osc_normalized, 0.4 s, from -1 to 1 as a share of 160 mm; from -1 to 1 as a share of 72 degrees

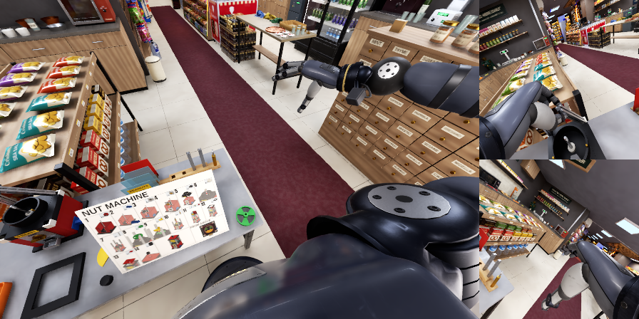R 459 -371 476, 52 24 -82, 75 34 57, 96, tips 15 -15 122, 21 108 123, 4 108 124, -13 109 121, -28 107 101. L 668 549 284, 27 -34 -90, -96 2 -29, 1, tips 15 -37 124, 15 -61 125, 7 -45 62, -10 -43 56, -22 -42 51. Base. Head -27 52. Camera 117 -33 736, 55 -28 -79, -45 -89 0

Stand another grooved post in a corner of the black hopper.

[0.000, 0.000, 0.000, 0.000, 0.000, 0.000, -1.00, 0.000, 0.000, 0.000, 0.000, 0.000, 0.000, 0.000, 0.000, 0.000, 0.000, 0.000, 0.000, 0.000, 0.000, 0.000, 0.096, -0.113, 0.025, 0.093, 0.087, 0.001, 1.00, 0.000, 0.000, 0.000, 0.000, 0.000, 0.000, 0.000, 0.000, 0.000, 0.000, 0.000, 0.000, 0.000, 0.000, 0.000, 0.000, 0.000, 0.000, 0.000, 0.000]
